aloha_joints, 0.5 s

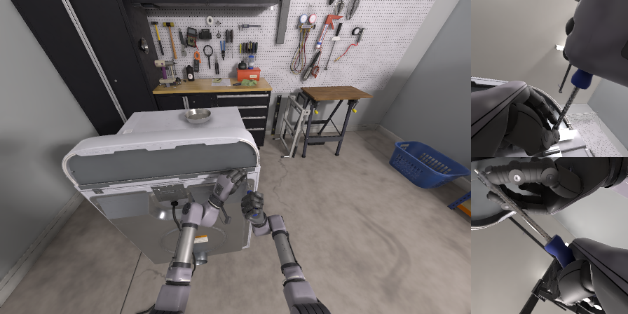R joints 36 -6 47 162 -100 85, 560 -85 962, -5 -40 91, -4 91 40, 0, tips 17 62 108, 21 40 65, 5 40 67, -11 34 64, -26 32 60. L joints 34 -8 68 121 -45 -110, 696 -32 903, 70 -71 -4, -3 3 -100, 6, tips 16 -38 124, 22 -62 125, 5 -56 126, -11 -37 59, -27 -36 54. Torso joints 262. Base. Head 0 40. Camera 243 1 1385, 76 0 -64, 0 -100 0
[0.592, -0.136, 1.193, 2.115, -0.778, -1.913, 0.06, 0.016, -0.038, 0.124, 0.022, -0.062, 0.125, 0.005, -0.056, 0.126, -0.011, -0.037, 0.059, -0.027, -0.036, 0.054, 0.631, -0.101, 0.814, 2.822, -1.738, 1.477, 0.00, 0.017, 0.062, 0.108, 0.021, 0.040, 0.065, 0.005, 0.040, 0.067, -0.011, 0.034, 0.064, -0.026, 0.032, 0.060, 0.262, 0.000, 0.000, 0.000, 0.001, 0.698]

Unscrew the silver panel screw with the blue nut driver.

[0.608, -0.137, 1.170, 2.126, -0.781, -1.927, 0.03, 0.017, -0.040, 0.123, 0.022, -0.062, 0.125, 0.005, -0.055, 0.123, -0.011, -0.036, 0.060, -0.027, -0.035, 0.055, 0.630, 0.038, 1.250, 2.103, -1.615, 1.689, 0.00, 0.024, 0.083, 0.089, 0.022, 0.041, 0.057, 0.005, 0.041, 0.058, -0.011, 0.037, 0.057, -0.027, 0.035, 0.057, 0.263, 0.000, 0.000, 0.000, 0.001, 0.699]
